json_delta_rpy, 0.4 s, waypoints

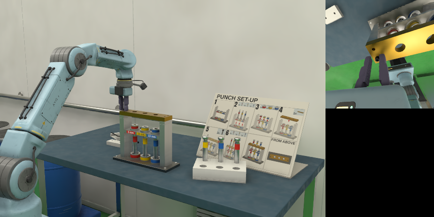R 650 99 224, 0 0 -100, -11 -99 0, 18. Base. Camera -463 -901 497, 80 58 -18, 59 -81 0

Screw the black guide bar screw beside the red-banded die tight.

{"arm": {"position": {"x": 4.1, "y": -2.1, "z": 3.6}, "rotation": {"roll": 0.0, "pitch": 0.0, "yaw": 32.9}}}
